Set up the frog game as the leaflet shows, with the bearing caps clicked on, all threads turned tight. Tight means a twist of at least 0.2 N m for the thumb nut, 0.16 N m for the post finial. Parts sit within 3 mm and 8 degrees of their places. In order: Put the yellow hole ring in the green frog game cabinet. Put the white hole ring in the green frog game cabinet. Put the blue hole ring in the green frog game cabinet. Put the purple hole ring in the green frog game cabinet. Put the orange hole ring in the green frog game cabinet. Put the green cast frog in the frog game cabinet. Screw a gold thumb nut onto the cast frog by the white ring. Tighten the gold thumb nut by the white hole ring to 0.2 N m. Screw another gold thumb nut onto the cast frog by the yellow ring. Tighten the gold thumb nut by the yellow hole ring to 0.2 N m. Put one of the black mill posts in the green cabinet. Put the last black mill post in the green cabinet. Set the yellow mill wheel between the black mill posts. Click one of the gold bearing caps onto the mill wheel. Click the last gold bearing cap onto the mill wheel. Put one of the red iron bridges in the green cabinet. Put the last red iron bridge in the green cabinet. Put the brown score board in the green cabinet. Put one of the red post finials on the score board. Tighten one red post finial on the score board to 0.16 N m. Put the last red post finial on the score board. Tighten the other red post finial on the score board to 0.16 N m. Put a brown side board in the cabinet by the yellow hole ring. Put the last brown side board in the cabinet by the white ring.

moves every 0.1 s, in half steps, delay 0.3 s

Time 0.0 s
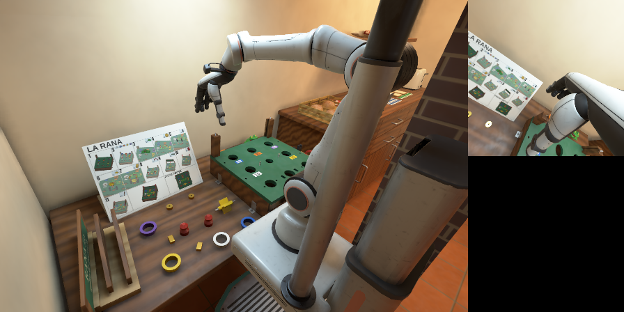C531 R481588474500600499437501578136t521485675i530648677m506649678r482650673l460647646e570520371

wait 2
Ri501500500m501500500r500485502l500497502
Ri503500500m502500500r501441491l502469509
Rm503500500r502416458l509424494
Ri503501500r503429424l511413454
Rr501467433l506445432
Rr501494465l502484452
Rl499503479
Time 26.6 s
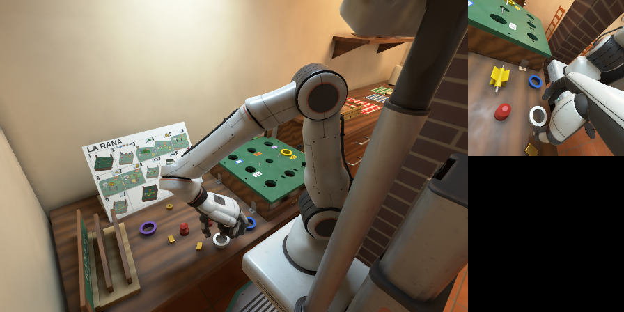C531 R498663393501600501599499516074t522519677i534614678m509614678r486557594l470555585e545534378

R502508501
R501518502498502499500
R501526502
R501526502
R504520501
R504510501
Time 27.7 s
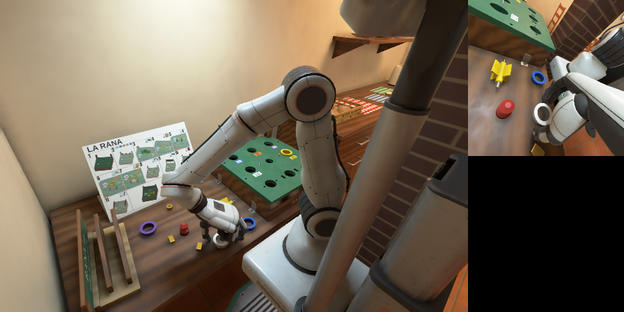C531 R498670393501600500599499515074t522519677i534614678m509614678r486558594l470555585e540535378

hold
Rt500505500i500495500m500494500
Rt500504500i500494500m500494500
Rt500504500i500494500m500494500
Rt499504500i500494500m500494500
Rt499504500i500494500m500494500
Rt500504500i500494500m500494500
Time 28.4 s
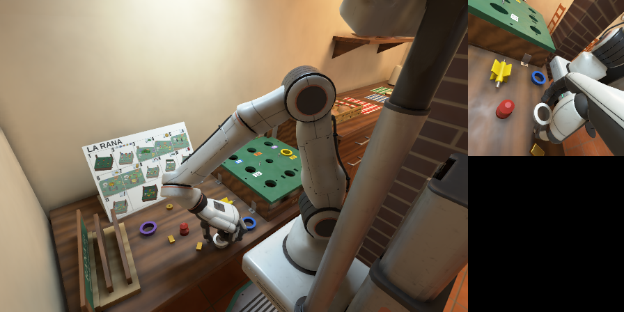C531 R498670393501600500599499515062t522524677i534608678m509607678r486557594l470555585e540535378

Rt500499500i500494500m500500499
Rt501510498i499496499m500496498r500500499l500500499
Rt501520496i499493498m500492497r500500496l501500496
Rt502528494i498490497m500488497
Ri499488497r500500496l501501496
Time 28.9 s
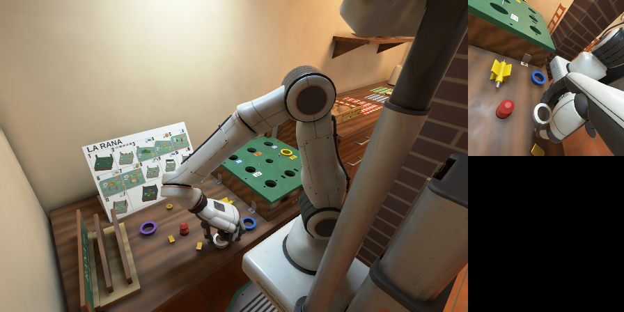C531 R498670393501600500599499515053t521526677i534599679m509601679r486557594l470555585e540535378

Rt502526495i499487497m500486496r500500496l501501496
Rr500500496
Rr500501496l501501497
Rr500501496l500501497
R502498501
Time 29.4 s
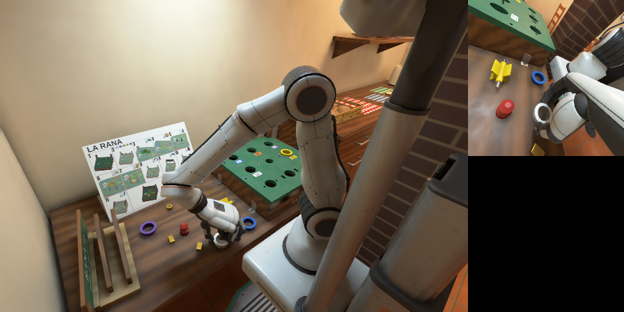C531 R498670393501600500599499515050t521529676i534599678m509600678r486557588l470556579e540535378

R501494502r499501496l500501497
R505482512
R511468524500502500500
R518458543500504500500t503526494r500502498l500501498
R524450564500506500500
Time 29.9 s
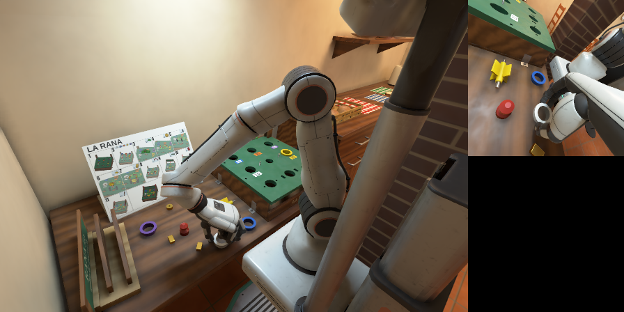C531 R498670393501600500599499515050t521529676i534599678m509600678r486558583l470558575e540535378

R530444578501508498500
R532444585501508498500
R532444587502508499500
R531444589502510499500
R533446590503510497500
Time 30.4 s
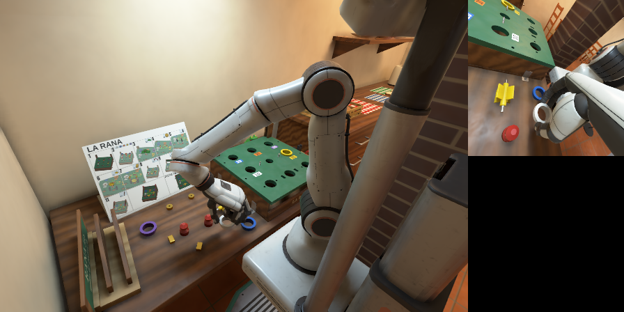C531 R503658407501600499599500511050t521529676i534599678m509600678r486560580l469559572e551532381

R535452592503508497500
R534462594503508497500
R537470599503510497500
R536480601502510499500
R536488601502508499500
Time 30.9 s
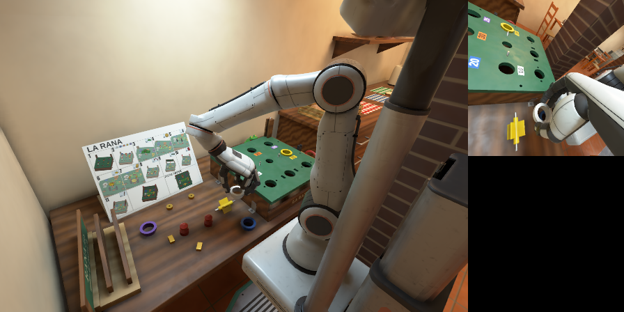C531 R512643431500600498600500502050t522529676i534599678m509600678r486560580l469559572e559531382

R536494601503508497500
R534498594502508499500
R528504578502508499500
R522514553
R512516531502502499500
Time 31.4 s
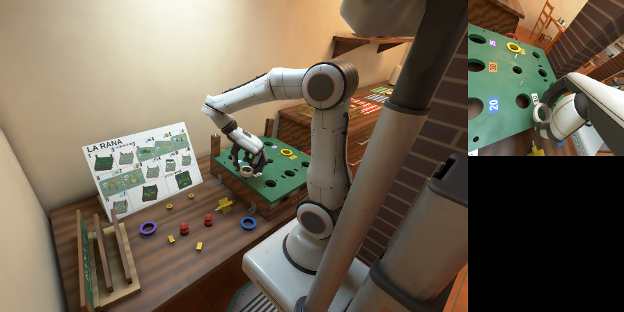C531 R522638458501600497600499493050t522529676i534599678m509600678r486560580l469559572e555533390

R505512512
R501506502
R501502498
hold
hold
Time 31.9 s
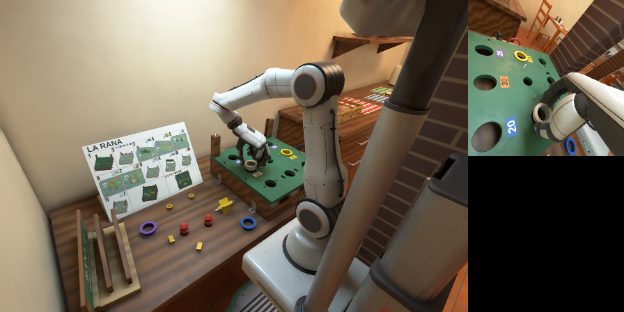C531 R527641471501600497599498489050t522529676i534599678m509600678r486560580l469559572e552535398

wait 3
R501500498
R501502498
R502506499
R502510499
R502512499
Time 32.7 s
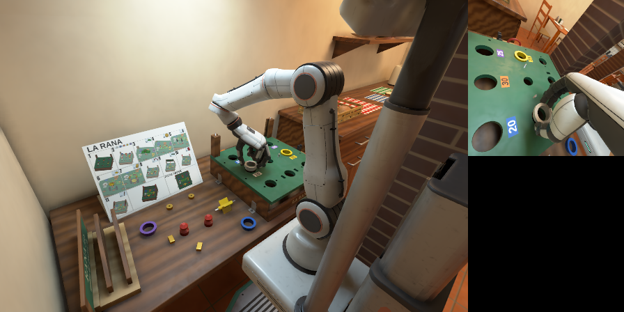C531 R527641471501600498599498489050t522529676i534599678m509600678r486560580l469559572e552535398

R501512498
R501508498
hold
R502500501
hold
